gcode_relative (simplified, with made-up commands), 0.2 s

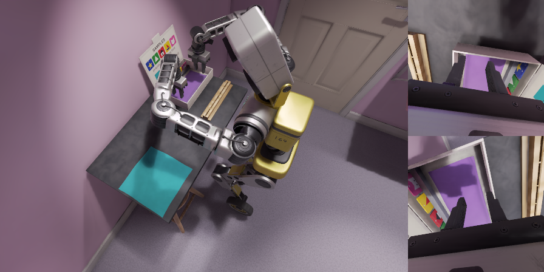R 461 -215 112, 0 0 -100, -100 8 0, 38. L 477 -8 111, 1 0 -100, 100 -8 1, 38. Base. Camera -10 542 933, 26 -41 -87, -88 -47 -4

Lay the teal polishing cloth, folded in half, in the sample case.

T1 G91 G1 X0.2 Y43.0 Z-0.8 A-0.1 B-0.2 C-3.6 S38.3
T2 G91 G1 X11.7 Y39.2 Z-1.0 A0.0 B-0.1 C-3.1 S38.4
